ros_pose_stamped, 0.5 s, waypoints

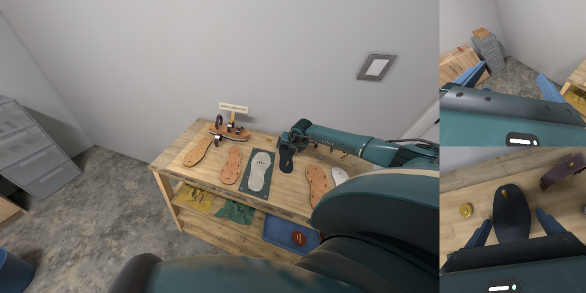R 474 -609 832, 34 -36 -87, -73 -68 0, 96. L 400 417 1234, 95 11 -29, -1 -92 -39, 110. Base. Head -26 40. Camera 106 -37 1324, 69 -33 -64, -43 -90 0
right_pose: {position: {x: 0.4735, y: -0.6088, z: 0.8316}, orientation: {x: 0.886, y: -0.385, z: 0.237, w: 0.102}}
right_gripper: {position: 0.0958}
left_pose: {position: {x: 0.3996, y: 0.4168, z: 1.2343}, orientation: {x: -0.795, y: 0.122, z: -0.574, w: 0.156}}
left_gripper: {position: 0.1100}
base: {forward: 0.0000, left: 0.0000, turn_left: 0.000}
head: {pan: -0.447, tilt: 0.696}

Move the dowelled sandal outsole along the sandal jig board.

right_pose: {position: {x: 0.4601, y: -0.5924, z: 0.8525}, orientation: {x: 0.888, y: -0.380, z: 0.237, w: 0.101}}
right_gripper: {position: 0.0738}
left_pose: {position: {x: 0.3996, y: 0.4167, z: 1.2343}, orientation: {x: -0.795, y: 0.122, z: -0.574, w: 0.156}}
base: {forward: 0.0001, left: 0.0000, turn_left: 0.000}
